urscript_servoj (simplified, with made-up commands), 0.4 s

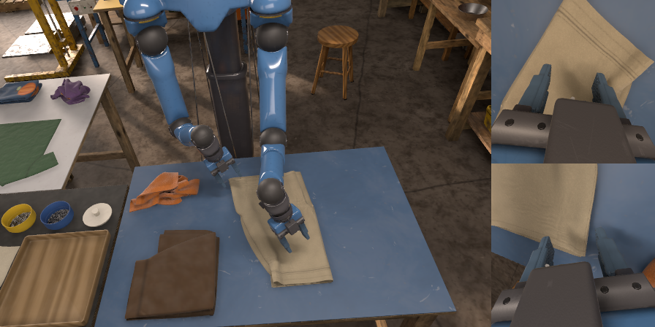R joints -35 8 118 18 -114 13, 376 64 915, -1 33 -95, 51 -81 -29, 60. L joints 2 32 81 -20 -104 28, 638 307 917, 13 34 -93, 60 -78 -20, 60. Torso joints 661. Base. Camera 1267 293 1911, -69 -13 -71, -10 99 -8
right: servoj([-0.6061, 0.1324, 2.0658, 0.3061, -1.9970, 0.2243])
right: rq_move(91)
left: servoj([0.0307, 0.5582, 1.4111, -0.3492, -1.8099, 0.4813])
left: rq_move(93)
set_torso([0.661])
set_base([0.000, 0.000, 0.0000])

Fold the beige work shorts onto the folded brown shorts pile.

right: servoj([-0.6207, 0.2160, 1.9635, 0.2508, -2.0135, -0.0132])
left: servoj([0.0845, 0.4586, 1.5898, -0.3042, -1.8764, 0.6819])
left: rq_move(85)
set_base([0.000, 0.000, 0.0001])
